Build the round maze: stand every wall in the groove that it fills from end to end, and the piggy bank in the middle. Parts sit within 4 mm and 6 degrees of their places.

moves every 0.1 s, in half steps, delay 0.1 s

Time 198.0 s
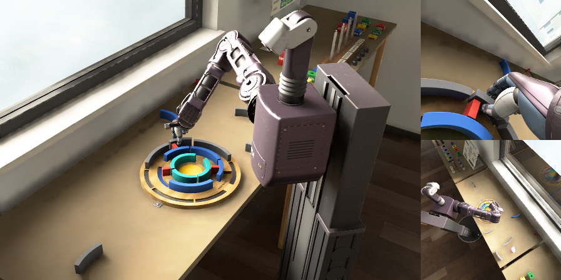C534 R480750615498600501466499594009t513528604i520549606m505550605r492534553l484530549e526659621

R499504497
hold
hold
hold
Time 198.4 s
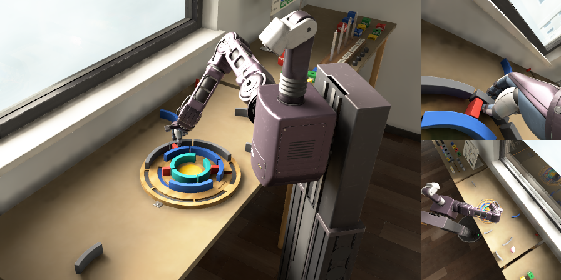C534 R479751615498600501466499594010t513527604i520550606m505550605r492534553l484530549e526660621

R501500498t501508498i499496499m500497499
R501502498t500499500i500499500m500499500
R501500498t500498500i500502500m500502500
R501494498t500496500i500504500m500504500
R501470498t500492500i500511500m500509500r500500501l500501500
R497450501t500493500i500509500r500500502l499501500
R490458511500506500500t500496500
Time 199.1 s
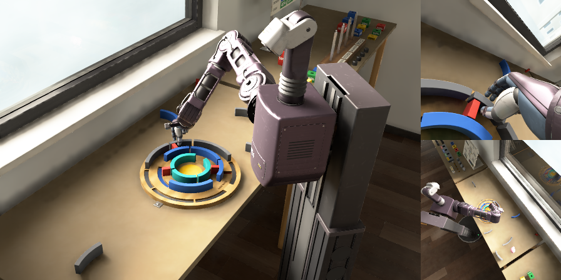C534 R479746615498600501466499594026t512520605i520559606m505558605r492534553l483530549e529657622

R478476526501514498500i500501499r500500502l500501500
R465486553501524498500l500501500
R454486573501534498500
R454488584500538500500l500501500
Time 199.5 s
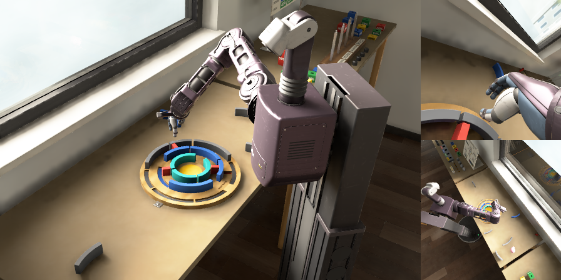C534 R473742626499600501482499598028t512519604i520560605m505559605r492534555l482531549e528657622

R460490586500540500500
R469494589500540500500l500501501
R475496591500538500500
R482502595502538501500
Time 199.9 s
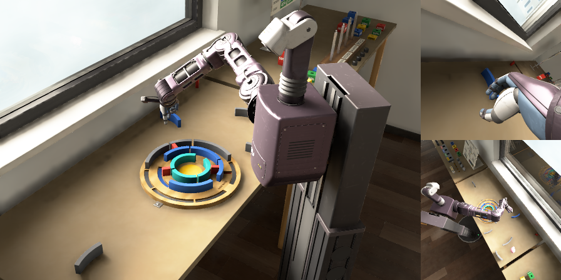C534 R466741645500600500511500599028t512519604i520560605m505559605r492534555l482532550e522661620

R489508593502538501500
R496512596501540498500
R501514594501538498500
R505522572502528501500
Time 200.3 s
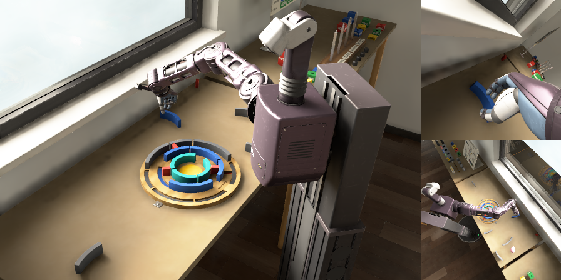C534 R465743665501600499538501593028t512519604i520560605m505559605r492534555l482533550e512670616

R506526544502518501500
R505520521
R504508508
hold
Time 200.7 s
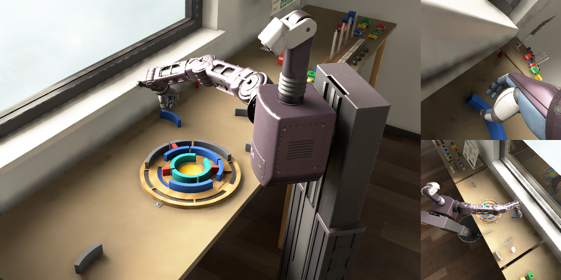C534 R465748671500600499545501589028t512519604i520560605m505559605r492534555l482533550e505677612

hold
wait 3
R503498497
hold
R503498497500502500500
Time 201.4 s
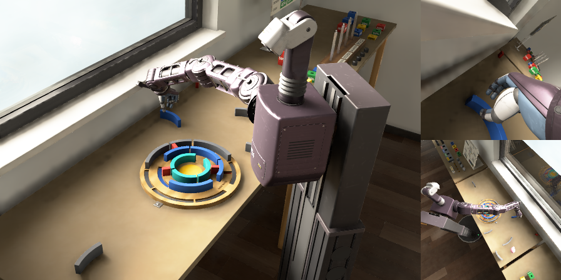C534 R465748671501600500545500589028t512519604i520560605m505559605r492534555l482533550e506677612

hold
hold
hold
R501516496502500501500t500505500i500497500m500495500
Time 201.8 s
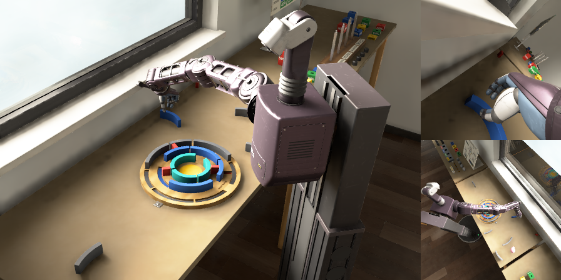C534 R466748671501600499546500589028t512519604i520560605m505559605r492534555l482533550e505677612

R501534496
R501530496502500501500t500505500i500496500m500495500
R501514496t500504500i500497500m500495500
R501504496t500504500i500496500m500495500
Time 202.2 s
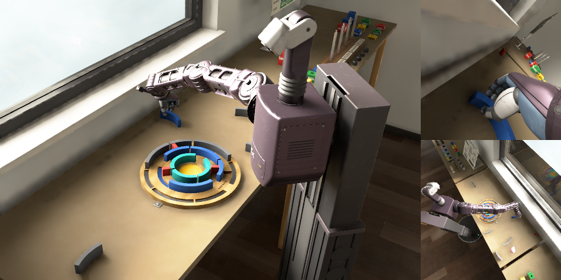C534 R465753671500600500546500589017t513525605i520556605m505553605r492534555l482533550e503681609

R501500496t500504500m500495500
R501500496t500505500i500496500m500495500
Rt500499500i500496501m500501500
Ri500496500m500501499
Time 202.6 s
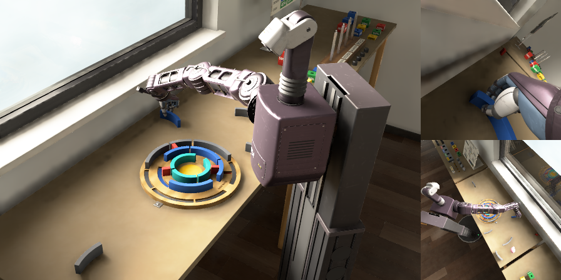C534 R465754671500600501546500589012t513526605i520551605m505550606r492534555l482533550e503682609

Ri500495500
Rt500507498i500498499m500497499
Rl501498499
Ri499500500
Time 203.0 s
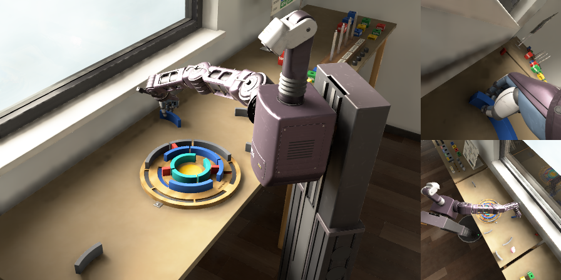C534 R465754671500600500546500589011t512527604i520550605m505550605r492534555l482532550e503682609

Rt501505499i499499499
Ri499498499m500497499l501499500
Rl501499501
hold
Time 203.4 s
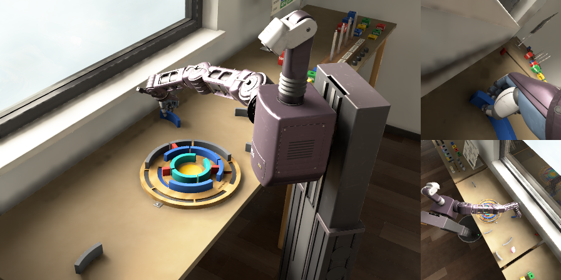C534 R465754671500600500546500589011t513527605i520550605m505550605r492534555l483530549e503682609

hold
hold
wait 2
R503494497
R503492497
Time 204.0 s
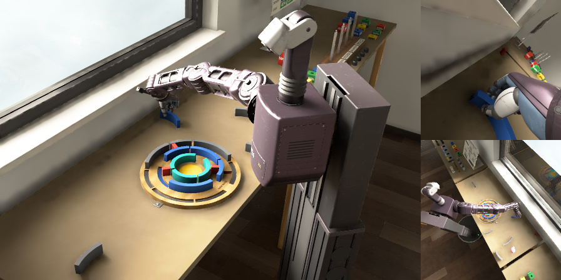C534 R465754671500600500546500589011t513527605i520550605m505550605r492534556l483530550e503681609

R503486497
R501476496
R501458496
R503448499
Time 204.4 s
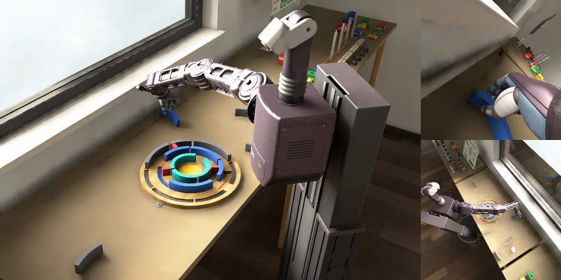C534 R465749671500600501546499589011t513527605i520550605m505550605r492534556l483530550e506677612

R503462499
R501482496
hold
hold
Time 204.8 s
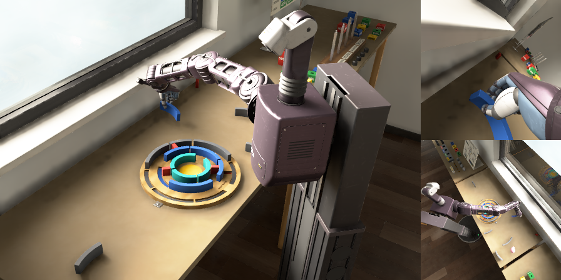C534 R466744671500600501546499589011t513527605i520550605m505550605r492534556l483530550e508674614

hold
R491462489499494502500
R478432478498486499500
R465440460498476499500
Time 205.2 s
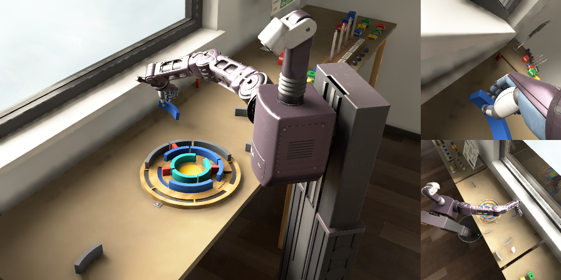C534 R463737669500600500542500591011t513527605i520550605m505550605r492534556l483530550e510670616

R453474448500468500500
R446490441501462498500
R448494442499460497500
R453492441498460499500
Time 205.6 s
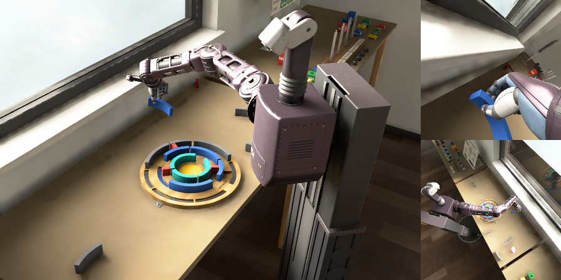C534 R453734658501600500517500599011t513527605i520550605m505550605r492534556l483530550e511668616

R457492441500460500500
R462492440501460498500
R463494441501462498500
R467494442498462499500
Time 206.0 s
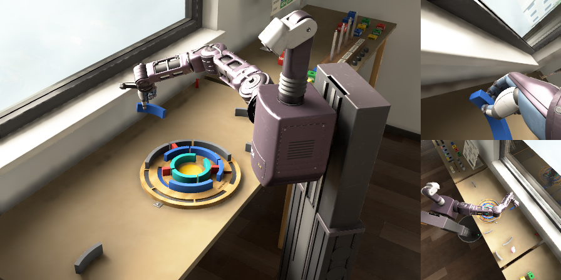C534 R444732646502600501489500599011t513527605i520550605m505550605r492534556l483530550e511667616

R469494443498460499500
R475494443500460500500
R478494442501460498500
R482494441501460498500
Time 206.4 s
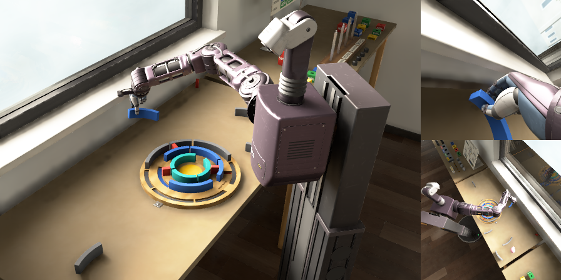C534 R438731635503600501461500592011t513527605i520550605m505550605r492534556l483530550e512667617

R484496444500462500500
R490498444500462500500
R492498442501460498500
R497496442501460498500
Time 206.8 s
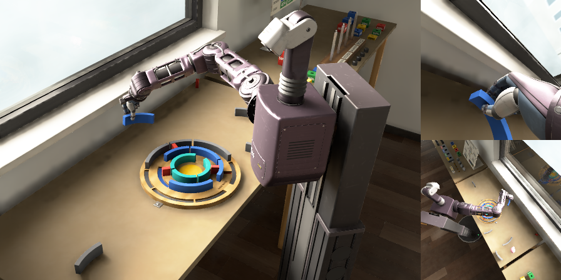C534 R436731623503600503436500577011t513527605i520550605m505550605r492534556l483530550e513666617

R498496444500462500500
R503498444500460500500
R507500443501460498500
R511500444501460498500
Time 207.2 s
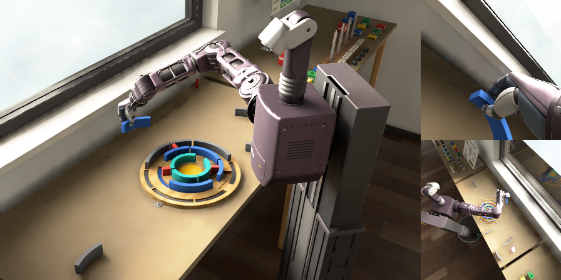C534 R436731611503600504417500556011t513527605i520550605m505550605r492534556l483530550e515665618

R513500445501462498500
R517500445500462500500
R520502441500460500500
R525502445501460498500
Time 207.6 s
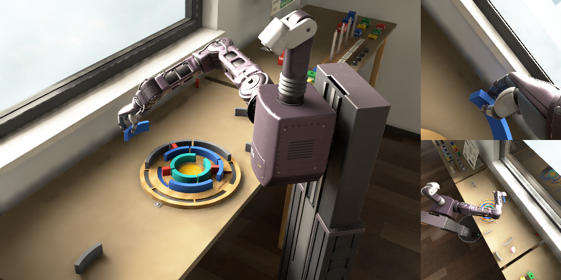C534 R439731600502600506405500530011t513527605i520550605m505550605r492534556l483530550e518663619

R527504446503462499500
R532504445502462501500
R534504444500460500500
R540504446501460498500
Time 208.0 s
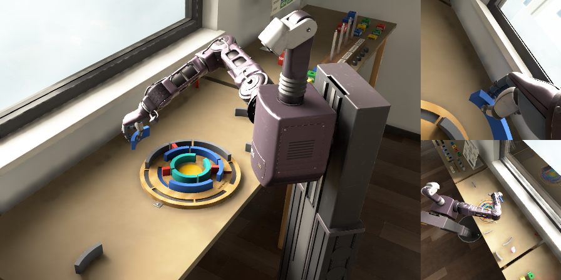C534 R445732589500600507400500502011t513527605i520550605m505550605r492534556l483530550e520662620

R542504445501460498500
R544504446500462500500
R549506445500462500500
R553508446502460501500
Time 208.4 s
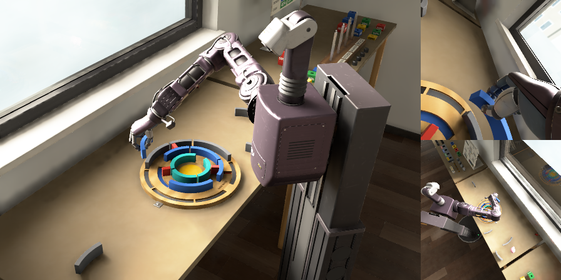C534 R454733578498600508403500474011t513527605i520550605m505550605r492534556l483530550e523660621

R554506447502460501500
R559506446500462500500
R558508448500464500500
R545512463500472500500
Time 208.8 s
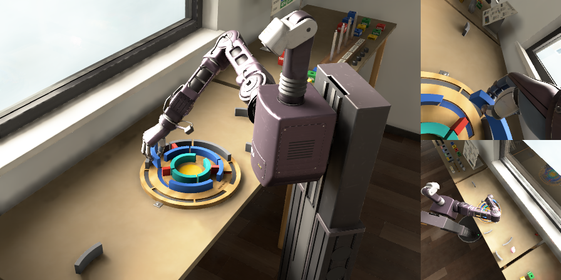C534 R466735567495600508414500449011t513527605i520550605m505550605r492534556l483530550e525658621

R529516476500482500500
R517514487501492498500
R507506492501496498500
R501500496
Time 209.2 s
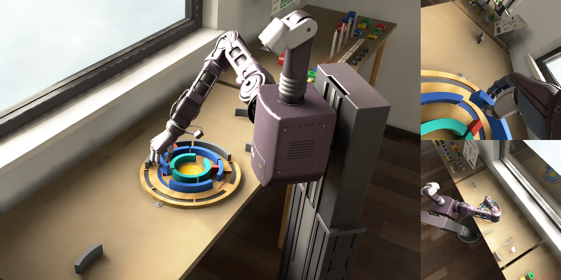C534 R470737564495600508419500441011t513527605i520550605m505550605r492534556l483530550e524659621

hold
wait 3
R498500499
hold
hold
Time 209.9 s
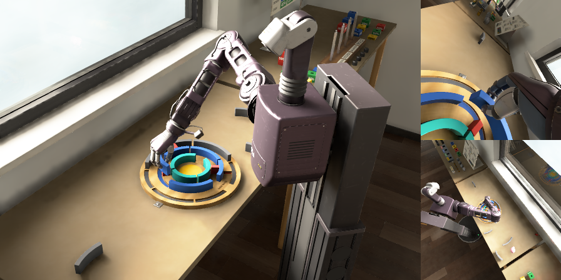C534 R470737564495600508419501441011t513527605i520550605m505550605r492534556l483530550e524659621

hold
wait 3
R501516498503500503500
R501532498504500506500
R501546498
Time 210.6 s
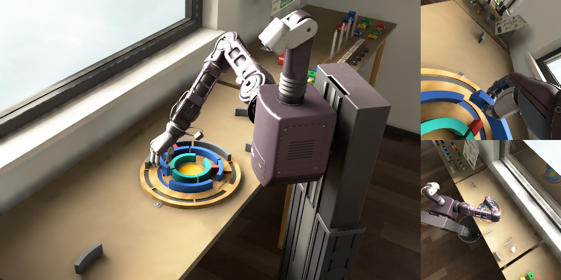C534 R470740564493599509419500441011t513527605i520550605m505550605r492534556l483530550e523661621

R501552498
R503542497
R501526498
R501518498
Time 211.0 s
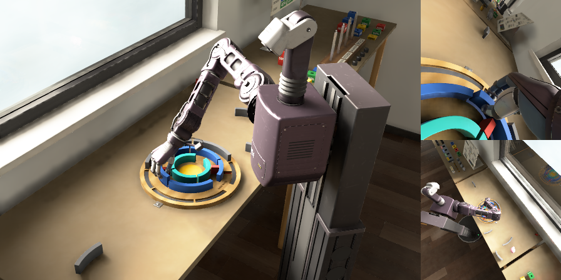C534 R470749564493599510419500441011t513527605i520550605m505550605r492534556l483530550e520665620

R501516498
R501510498
R501504498
hold
